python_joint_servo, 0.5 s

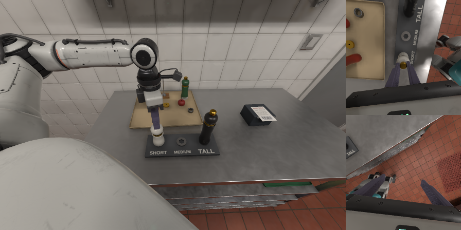R joints -21 126 41 98 -55 98 -150, 396 -351 324, 0 0 -100, 0 -100 0, 128. L joints 117 69 -108 125 102 -91 -163, 358 292 157, 0 0 -100, -60 -80 0, 24. Torso joints 389. Base. Head 36 43. Camera 137 48 503, 59 43 -68, 59 -81 0
right.servo_j([-0.364, 2.195, 0.715, 1.716, -0.952, 1.718, -2.616])
right.gripper.move(0.128)
left.servo_j([2.039, 1.210, -1.877, 2.179, 1.780, -1.588, -2.844])
left.gripper.move(0.024)
torso.move(0.389)
base.move(0.000, 0.000, 0.000)
head.move(0.625, 0.752)

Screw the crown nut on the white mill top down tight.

left.servo_j([2.038, 1.210, -1.877, 2.179, 1.780, -1.588, -2.831])
left.gripper.move(0.035)
